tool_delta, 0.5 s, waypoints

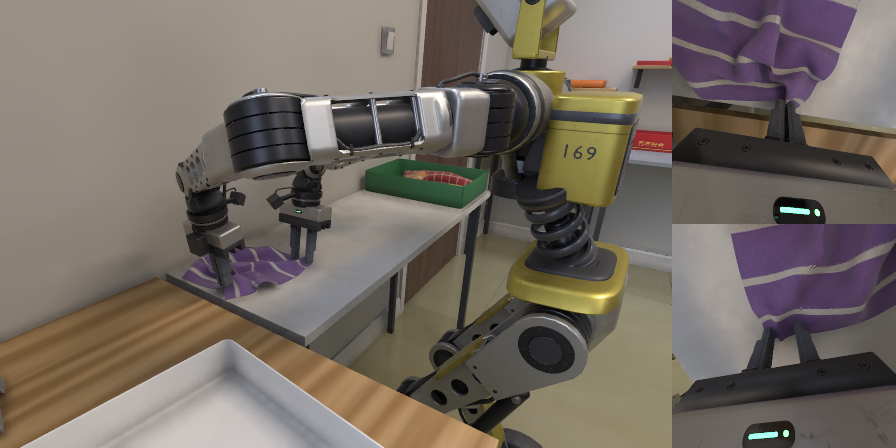R -74 398 845, -8 99 -12, -84 0 55, 29. L -210 379 700, 9 99 12, 79 0 -61, 2. Base. Camera 413, 0 35 94, 100 -1 0

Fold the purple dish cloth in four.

R499492504500500501487 L500500500500500500498
